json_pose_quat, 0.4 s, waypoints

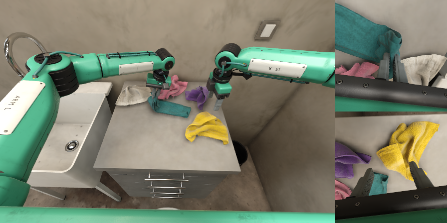R 590 -195 1010, 0 0 -100, -99 -14 0, 70. L 679 75 953, -2 24 -97, -9 97 24, 8. Base. Camera 135 0 1456, 66 1 -75, 2 -100 0
{"right": {"position": [0.590, -0.195, 1.010], "rotation": [0.000, 0.755, -0.656, 0.001], "gripper": 0.070}, "left": {"position": [0.679, 0.075, 0.953], "rotation": [0.003, 0.044, -0.992, -0.122], "gripper": 0.008}, "base": [0.000, 0.000, 0.000]}

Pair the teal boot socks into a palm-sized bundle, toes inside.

{"right": {"position": [0.591, -0.202, 1.009], "rotation": [0.000, 0.799, -0.602, 0.001], "gripper": 0.067}, "left": {"position": [0.678, 0.067, 0.950], "rotation": [0.000, 0.018, -0.990, -0.139]}}
